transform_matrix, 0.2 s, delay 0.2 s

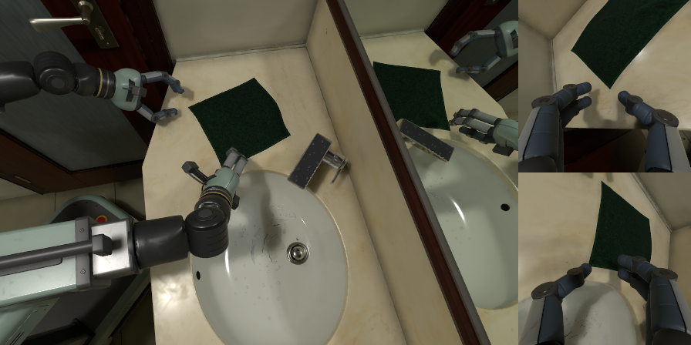R 523 -391 848, 63 35 -69, 78 -24 58, 37, tips 0 -28 145, 12 27 146, -12 27 146. L 596 -179 844, 59 -48 -65, -80 -27 -53, 37, tips 0 28 145, 12 -27 146, -12 -27 146. Camera 346 -554 1451, 32 14 -94, 54 -84 6
right matrix: -0.038 0.777 0.629 0.523 0.906 -0.238 0.350 -0.391 0.421 0.583 -0.695 0.848; gripper: 0.037; thumb: 0.000 -0.028 0.145; index: 0.012 0.027 0.146; middle: -0.012 0.027 0.146
left matrix: -0.079 -0.801 0.593 0.596 -0.834 -0.272 -0.480 -0.179 0.546 -0.532 -0.647 0.844; gripper: 0.037; thumb: 0.000 0.028 0.145; index: 0.012 -0.027 0.146; middle: -0.012 -0.027 0.146

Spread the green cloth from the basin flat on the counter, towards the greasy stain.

right matrix: -0.021 0.810 0.587 0.510 0.870 -0.274 0.410 -0.404 0.493 0.519 -0.698 0.903; gripper: 0.048; thumb: 0.000 -0.034 0.145; index: 0.012 0.033 0.146; middle: -0.012 0.033 0.146
left matrix: 0.044 -0.807 0.589 0.580 -0.801 -0.381 -0.462 -0.168 0.597 -0.451 -0.663 0.898; gripper: 0.049; thumb: 0.000 0.034 0.145; index: 0.012 -0.033 0.146; middle: -0.012 -0.033 0.146
